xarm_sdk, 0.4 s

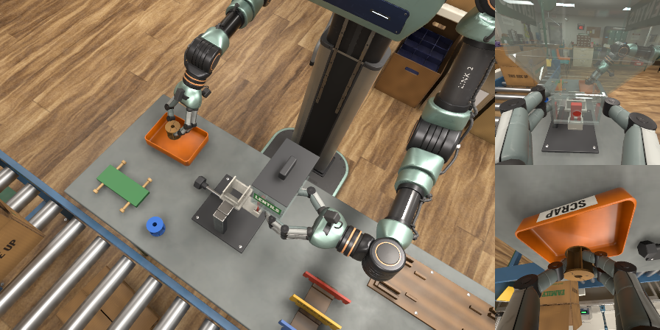R 412 -305 872, 56 -9 -83, 18 98 2, 15, tips 0 -17 145, 12 13 146, -12 17 146. L 497 86 1022, 0 -99 -14, -100 0 0, 55, tips 0 36 145, 12 -36 147, -12 -36 147. Base. Camera 787 153 1725, -41 -22 -88, -56 83 5
right.set_servo_cartesian([412.2, -304.7, 872.0, 178.8, 34.2, 169.1])
right.set_gripper_position(102)
right.move_thumb(0.0, -16.9, 144.5)
right.move_index(11.5, 13.1, 145.6)
right.move_middle(-11.5, 17.5, 145.9)
left.set_servo_cartesian([497.0, 86.1, 1022.4, -179.8, -82.0, -90.2])
left.set_gripper_position(373)
left.move_thumb(0.0, 36.4, 145.4)
left.move_index(11.5, -36.0, 146.7)
left.move_middle(-11.5, -36.0, 146.7)
base.move(0.0, 0.0, 0.0)

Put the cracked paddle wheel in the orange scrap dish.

right.set_servo_cartesian([413.2, -304.3, 838.1, 181.3, 33.7, 170.5])
right.set_gripper_position(4)
right.move_thumb(0.0, -10.5, 142.3)
right.move_index(11.5, 12.5, 145.8)
right.move_middle(-11.5, 10.4, 143.7)
left.set_servo_cartesian([497.1, 86.2, 1022.3, -179.8, -82.0, -90.2])
left.set_gripper_position(274)
left.move_thumb(0.0, 13.6, 139.5)
left.move_index(11.5, -17.4, 143.4)
left.move_middle(-11.5, -17.4, 143.4)
base.move(0.0, 0.1, 0.0)
